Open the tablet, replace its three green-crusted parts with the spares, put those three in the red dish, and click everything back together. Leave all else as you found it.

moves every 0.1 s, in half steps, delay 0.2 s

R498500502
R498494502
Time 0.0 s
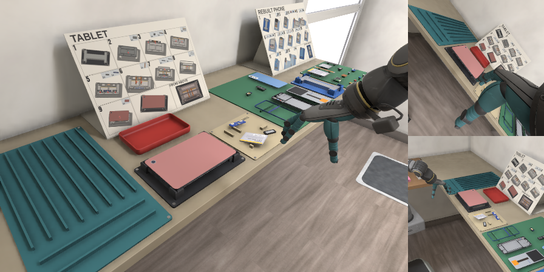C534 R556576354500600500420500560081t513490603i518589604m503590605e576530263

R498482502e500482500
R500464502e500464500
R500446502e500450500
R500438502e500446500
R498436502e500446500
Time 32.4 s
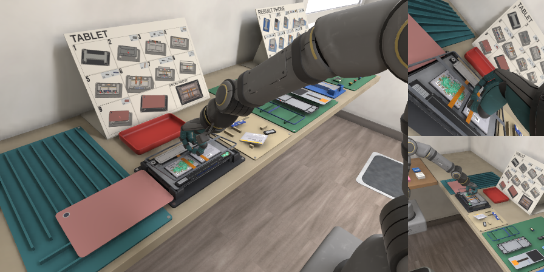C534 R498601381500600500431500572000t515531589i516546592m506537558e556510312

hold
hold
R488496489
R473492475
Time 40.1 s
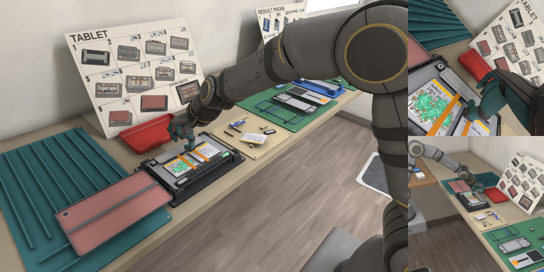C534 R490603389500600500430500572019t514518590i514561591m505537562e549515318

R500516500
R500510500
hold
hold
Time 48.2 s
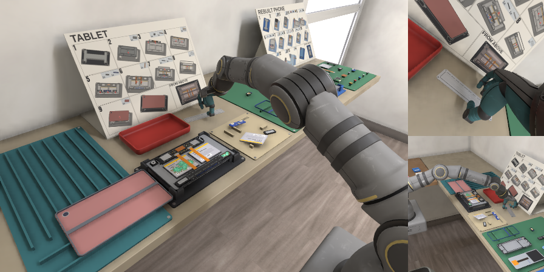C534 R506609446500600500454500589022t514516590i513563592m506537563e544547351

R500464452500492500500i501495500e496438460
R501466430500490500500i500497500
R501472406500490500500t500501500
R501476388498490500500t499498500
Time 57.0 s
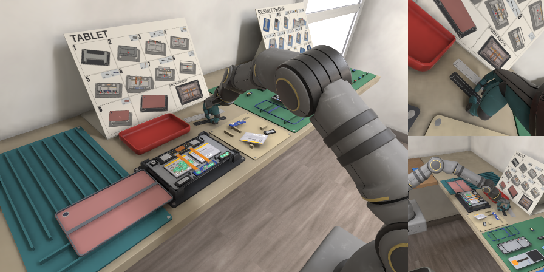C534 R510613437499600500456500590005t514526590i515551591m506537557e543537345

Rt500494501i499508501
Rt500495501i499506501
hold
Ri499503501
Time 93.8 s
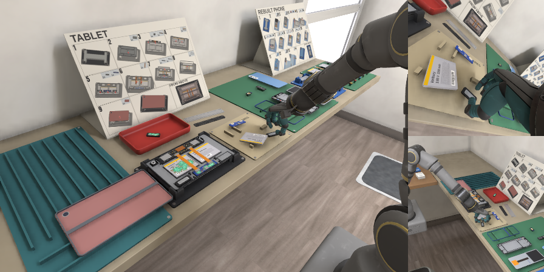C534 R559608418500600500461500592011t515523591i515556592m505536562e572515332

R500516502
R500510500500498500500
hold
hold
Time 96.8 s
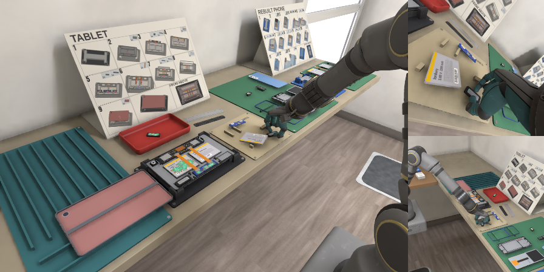C534 R558611418500600500459500591006t515526591i516550592m506538553e573515334

R500484502
R500482502
R500486500
hold
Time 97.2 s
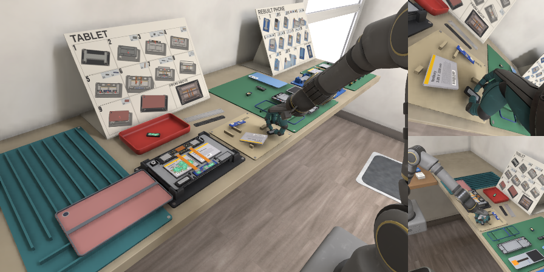C534 R558608418500600500459500591006t515526591i516550592m506538553e573515333

hold
hold
R490488494500496500500
R479476483500492500500
R461470468500488500500
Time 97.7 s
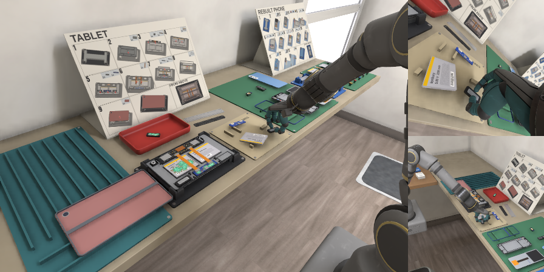C534 R558607418500600500459500591006t515526591i516550592m506538553e573514332

R446472453500486500500
R429478439500486500500
R415484428500484500500
R404488419498484500500
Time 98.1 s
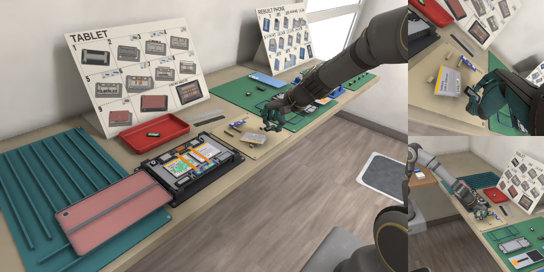C534 R553603414500600500454500589006t515526591i516550592m506538553e572512327

R400494415498482500500
R402500415498482500500
R408504421500482500500
R419508430500484500500t502511495
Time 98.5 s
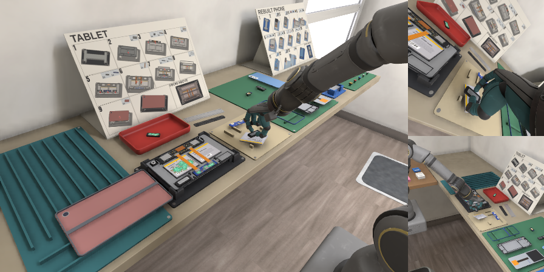C534 R538601401500600500446500584006t515526591i516550592m506538553e571509319

R431512441500484500500
R448516455498486500500
R461518468498488500500
R477514481
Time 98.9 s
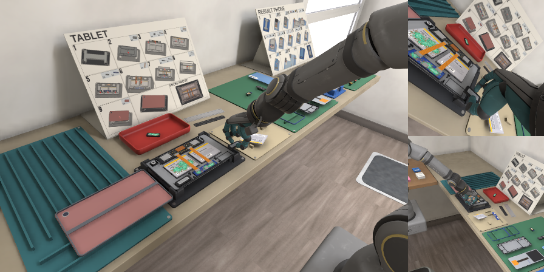C534 R523602388500600500437500578006t515526591i516550592m506538553e569508314

R488508491
hold
hold
hold
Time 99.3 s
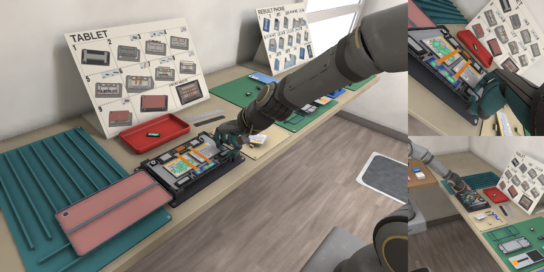C534 R519605384500600500434500575006t516526591i516550592m506538553e568508314

R500504502500492500500
R500508502500486500500
R500510502
R500510502
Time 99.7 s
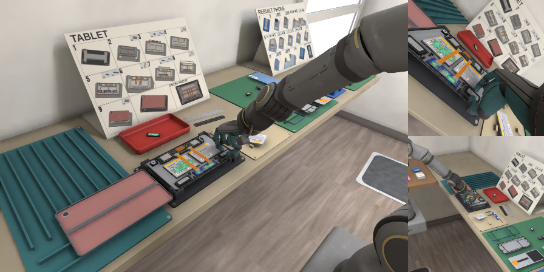C534 R519605384500600499433500574006t516526591i516550592m506538553e568508315

hold
hold
hold
hold
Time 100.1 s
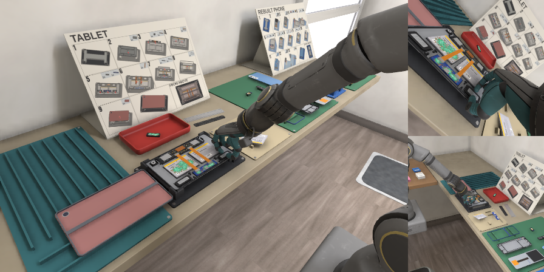C534 R519606384500600500429500571006t516526591i516550592m506538553e569508317

R500506500
R500512500
R500518500
R500522502
R500522502
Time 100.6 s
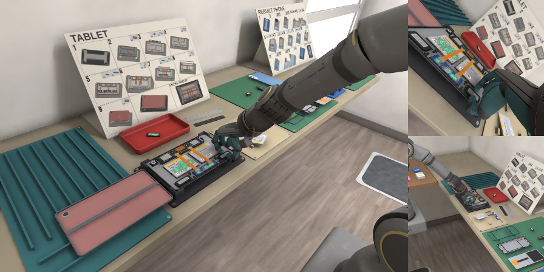C534 R519606384500600500429500571006t516526590i516550591m506538553e569508317

R500518500t500510496i501490496
R498508500
R500500500
R500498502
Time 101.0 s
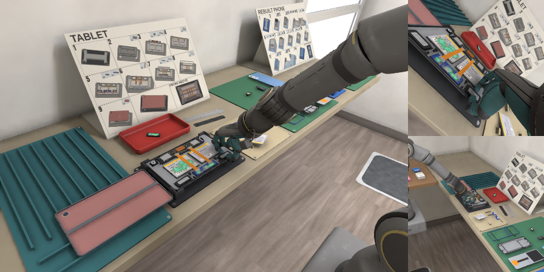C534 R519607385499600501429499571006t516526589i516551590m506538553e569509318

hold
R500500502500500500500
hold
hold
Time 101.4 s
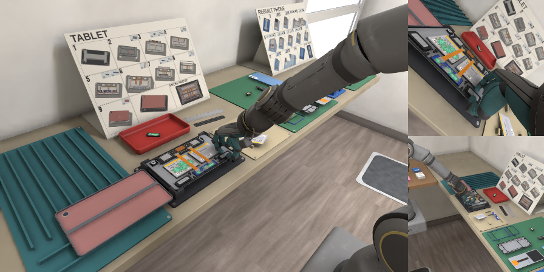C534 R519606384500600500429500571006t515526590i515550591m506538553e569508317

hold
Rt500505498i501495498
Rt500500499i500499500
Rt500499500i500501500
Rt500498500i500502500
Rt500498500
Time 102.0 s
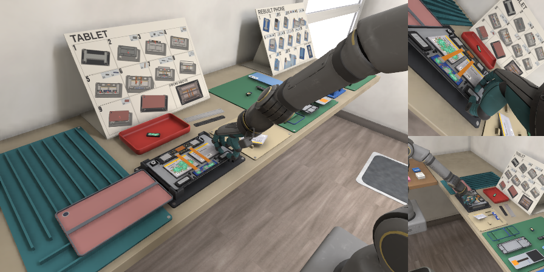C534 R519607385500600500429500571007t515525590i515551591m506538553e569508317

hold
R500498500t500501500i499502500
Rt500501500
R502496500
R502492500i500501500m500499503
R502488500m500500505
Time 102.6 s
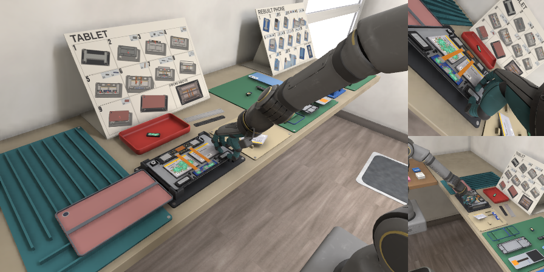C534 R519606384500600500429500571009t515524590i515552591m506538553e569508317

R500486500m500500505
R500488500m500500505
Rm500499504
R500496502m500499504
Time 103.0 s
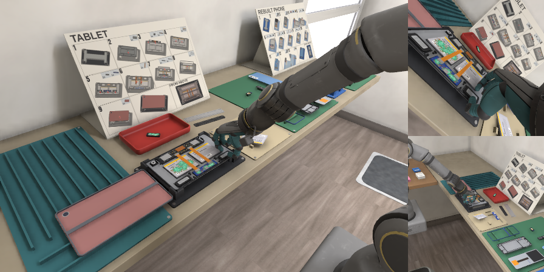C534 R519605384500600500429500571009t515524590i515553591m506538557e569508315

hold
hold
hold
R504500494494500494500
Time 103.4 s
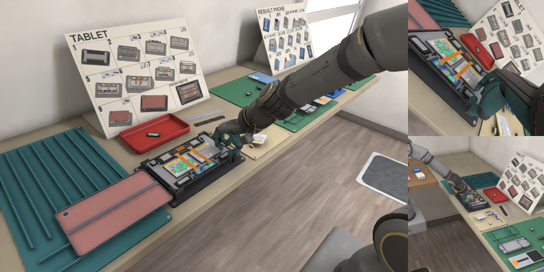C534 R519604384500600500429500571008t515524590i515553591m506537562e569508315

R509500488488502489500
R511502486485502485500
R511504488485504483500
R508510494
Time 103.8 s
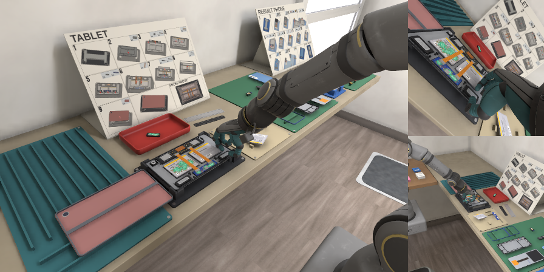C534 R520604383503600496430505571008t515524590i515554591m506537562e569508314

R506514498
R502516500
R500514500
R500516500
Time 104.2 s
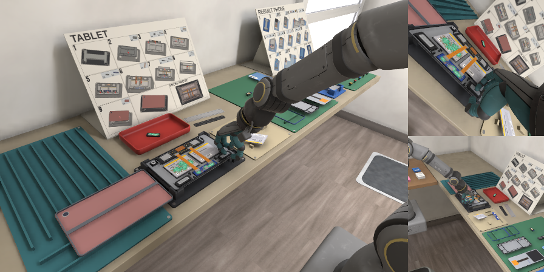C534 R521605382509599491431513571008t515524590i515553591m506537562e567508315

R502518498
R502520498i499502503
R502520498i499503504
hold
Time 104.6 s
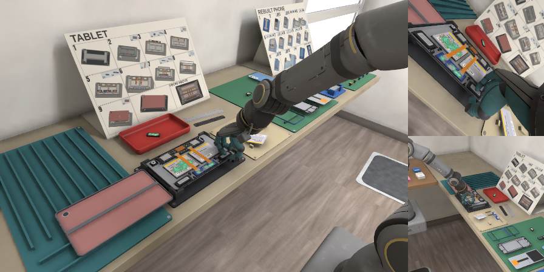C534 R521606382509599491431512572007t515524590i515552589m506537562e567508316

R502516496i499504505
R504508496i499505506
R504496496i498506506
R502488496i498506506
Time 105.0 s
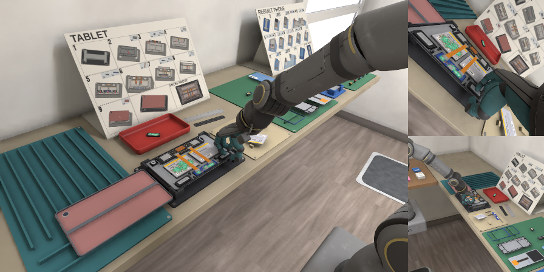C534 R521606382508599492431512572007t515524590i515552589m506537562e567508316

R502482498
R500484502498500498500i499504503
R500488502i500501500
Ri501497497
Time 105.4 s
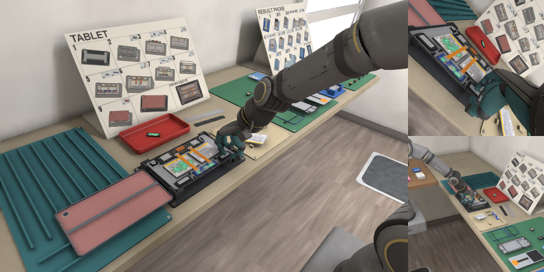C534 R521604381509599490431513571010t515524590i514557595m506537562e568508314

hold
hold
Ri500499499
R494498500500490500500i500498499
R486496501502476502500t500503499i501495498m500500499
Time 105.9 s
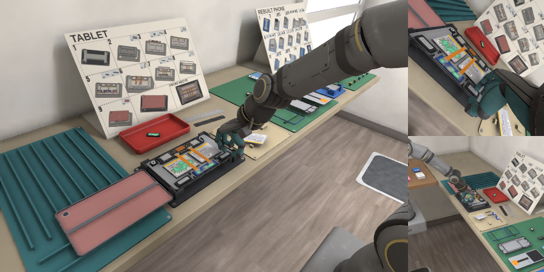C534 R521603382510599490431514571009t515524590i515555592m506537562e568508314

R474496501502460504500t499500500i500499499m499500500
R466496500502446504500t500504499i501496498m500500499
R456496500502436504500t500500501i500501501m500500501
R448496501502430506500
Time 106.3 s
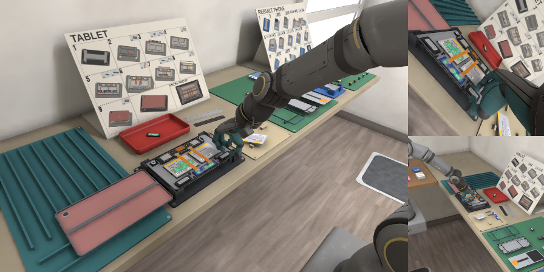C534 R519603381510599492421513561006t515526590i515552591m505537562e567508316

R440498501502426508500
R434498501502424508500
R430500501502422508500
R430500501500420508500
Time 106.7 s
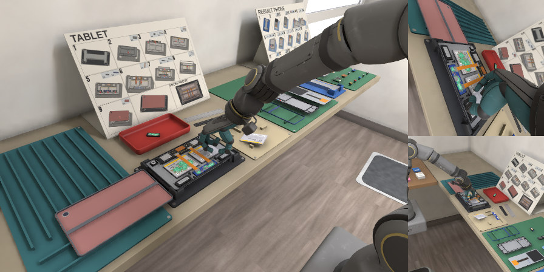C534 R511602382510599497405510530006t515526590i515552592m506537563e566510322

R434502501500420508500
R440502501498422508500
R448502501498426508500e461552556
R454504500498430508500
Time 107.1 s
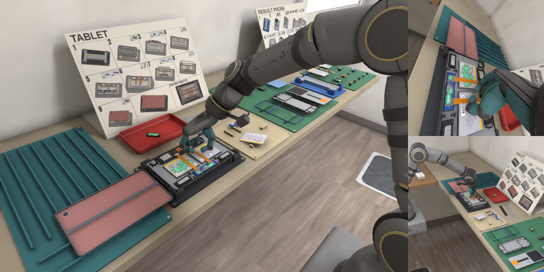C534 R500602382506600501401506485006t515526591i515552592m506537563e561516332

R462504500498436506500
R470506501496442506500
R480506501496456504500
R488504501498474502500
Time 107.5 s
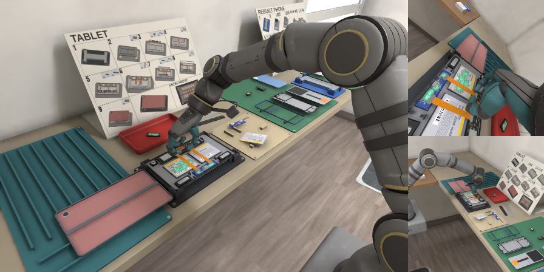C534 R491603382502600501416502446006t515526591i515552592m506537563e555525341

hold
hold
hold
hold
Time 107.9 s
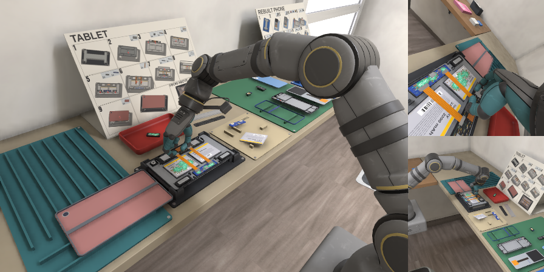C534 R488604382500600500428500430006t515526591i515552592m506537563e551531345

R502508500
R502516498
R502518498500500502500
R502516500
hold
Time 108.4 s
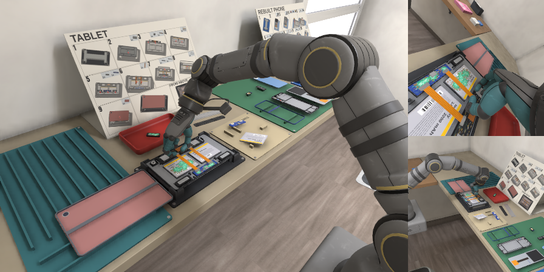C534 R488605382500600500428500431006t515526591i515552592m506537563e551531345

hold
hold
hold
Rt500505500i500495500
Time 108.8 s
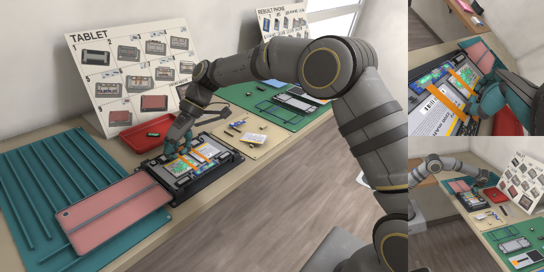C534 R489607382499600500428500430006t515526591i515552592m506537563e552532346

hold
hold
Rt500503500
Rt500500499i500498499m500500499
Rt500501498i501496498m500500497
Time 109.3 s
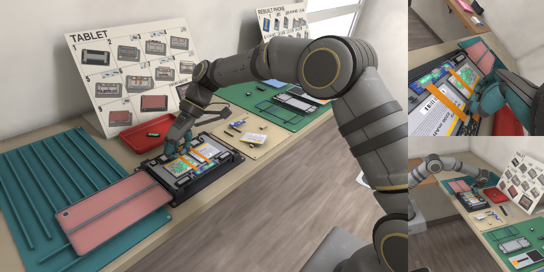C534 R489607382499600500428500430000t515530591i515548592m506537563e552532346

hold
Rt500503499i501496498m500500497
Rm500500497
Ri500497499
Rm500500498
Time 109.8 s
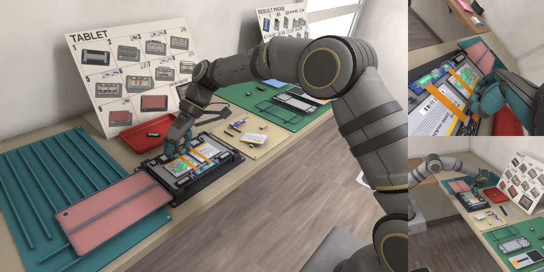C534 R488607382499600500428500430000t515530590i516547591m506537560e552532346

Rm500500498
R500500500
R500496500
R500490500
R502486500
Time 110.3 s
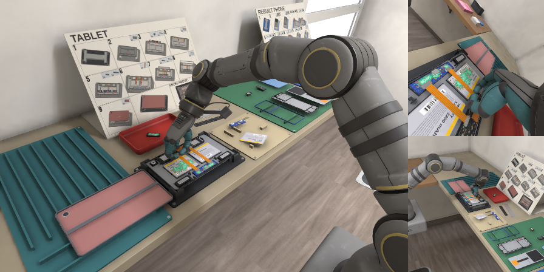C534 R488607382499600500428500431000t515531590i516547591m506537556e552532346

R502482500
R502482500
R500484500
R500488502
